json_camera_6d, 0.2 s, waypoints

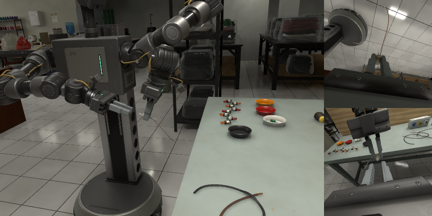R -124 10 885, 94 34 -8, -19 31 -93, 22. L -54 27 877, -29 89 35, -19 30 -93, 15. Camera 424, -5 -94 -33
{"right": {"position": [-0.124, 0.010, 0.885], "rotation": [0.295, -0.888, -0.352, -0.188, 0.308, -0.933], "gripper": 0.022}, "left": {"position": [-0.054, 0.027, 0.877], "rotation": [0.937, 0.339, -0.080, -0.190, 0.302, -0.934], "gripper": 0.015}}

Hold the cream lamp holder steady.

{"right": {"position": [-0.124, 0.010, 0.886], "rotation": [0.296, -0.889, -0.350, -0.188, 0.305, -0.934], "gripper": 0.022}, "left": {"position": [-0.053, 0.027, 0.877], "rotation": [0.937, 0.341, -0.079, -0.189, 0.302, -0.934], "gripper": 0.009}}
